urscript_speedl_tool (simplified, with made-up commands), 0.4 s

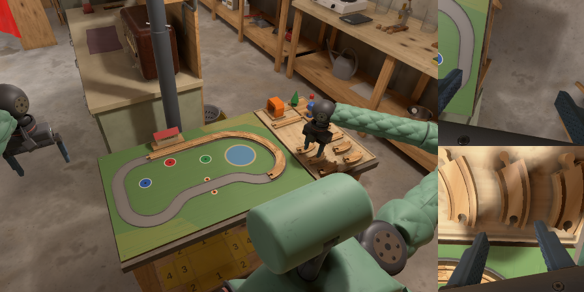R 384 892 923, -1 100 0, 64 0 -77, 54. L -504 602 582, 0 100 0, -91 0 -42, 110. Base. Camera 965, -1 68 73, 100 2 0

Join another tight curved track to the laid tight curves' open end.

right: speedl(in_tool([0.083, 0.030, 0.051, 0.01, 0.01, 0.13]), a=5)
right: rq_move(129)
left: speedl(in_tool([0.000, -0.001, 0.000, 0.00, 0.00, 0.00]), a=5)
left: rq_move(0)
set_base([0.000, 0.000, 0.002])
